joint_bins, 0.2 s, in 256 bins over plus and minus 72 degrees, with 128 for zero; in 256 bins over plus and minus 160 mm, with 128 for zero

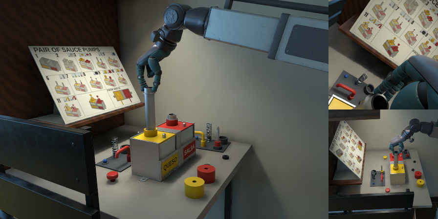R joints 8 105 144 -5 -68 7, 759 -104 284, 1 -1 -100, 96 -26 1, 23, tips 14 25 122, 24 63 123, 7 64 122, -8 29 64, -17 31 56. Torso joints 705. Base. Camera 385 603 388, 40 -89 -22, -91 -41 -3

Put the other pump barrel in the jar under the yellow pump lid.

128 125 125 128 131 128 24 129 127 128 128 128 128 128 128 128 128 128 128 128 128 128 128 128 128 128
